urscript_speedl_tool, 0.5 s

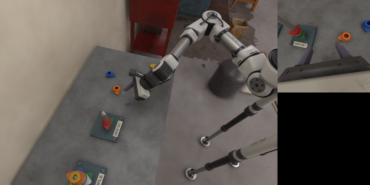R -30 663 403, -65 75 -9, -14 0 99, 74. Base. Camera 753, 3 84 54, 100 -4 0

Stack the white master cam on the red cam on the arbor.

speedl(in_tool([-0.065, 0.054, -0.049, -0.46, -0.04, 0.55]), a=5)
rq_move(83)
set_base([0.000, 0.000, 0.000])
